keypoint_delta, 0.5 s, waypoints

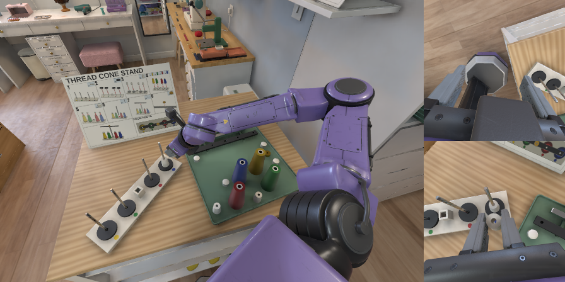R -135 497 412, -53 79 31, 50 0 87, 25. L -459 412 14, 0 100 0, 23 0 97, 94. Base. Camera 640, 0 74 67, 100 0 0

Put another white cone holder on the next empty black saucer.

R420449455510499521486499479 L500500500500500500500500500 B500500500
